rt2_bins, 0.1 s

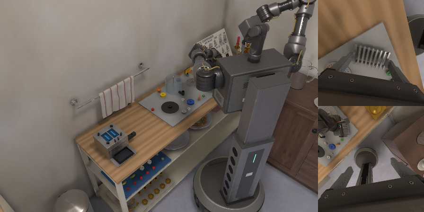R 373 -200 1177, 0 0 -100, 0 -100 0, 110. L 556 -17 802, 0 0 -100, -98 22 0, 99. Base. Camera -986 780 2094, 73 -17 -66, -27 -96 -4

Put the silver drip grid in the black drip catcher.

0 128 128 128 128 128 128 0 126 140 140 127 129 137 35 128 128 128
